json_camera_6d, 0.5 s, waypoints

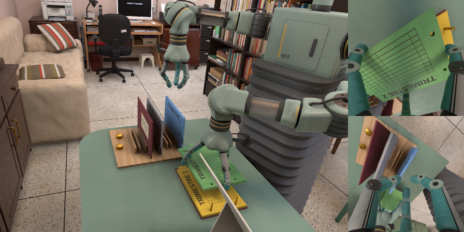R 4 -123 965, -6 89 46, 94 -10 33, 25, tips 0 -21 147, 18 10 147, -17 11 147. L 121 165 809, -7 89 46, 34 45 -83, 142, tips 0 90 141, 78 -45 141, -78 -45 141. Base. Camera 567, 7 -89 -46
{"right": {"position": [0.004, -0.123, 0.965], "rotation": [-0.341, -0.449, 0.826, 0.938, -0.103, 0.331], "gripper": 0.025, "thumb": [0.000, -0.021, 0.147], "index": [0.018, 0.010, 0.147], "middle": [-0.017, 0.011, 0.147]}, "left": {"position": [0.121, 0.165, 0.809], "rotation": [0.939, -0.093, 0.330, 0.335, 0.454, -0.826], "gripper": 0.142, "thumb": [0.000, 0.090, 0.141], "index": [0.078, -0.045, 0.141], "middle": [-0.078, -0.045, 0.141]}, "base": [0.000, 0.000, 0.000]}

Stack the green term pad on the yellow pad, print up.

{"right": {"position": [0.004, -0.123, 0.965], "rotation": [-0.341, -0.449, 0.826, 0.938, -0.103, 0.331], "gripper": 0.025, "thumb": [0.000, -0.020, 0.147], "index": [0.018, 0.010, 0.147], "middle": [-0.018, 0.010, 0.146]}, "left": {"position": [0.119, 0.191, 0.772], "rotation": [0.942, -0.094, 0.321, 0.327, 0.460, -0.825], "gripper": 0.142, "thumb": [-0.001, 0.083, 0.144], "index": [0.062, -0.038, 0.148], "middle": [-0.066, -0.040, 0.146]}, "base": [0.000, 0.000, 0.000]}
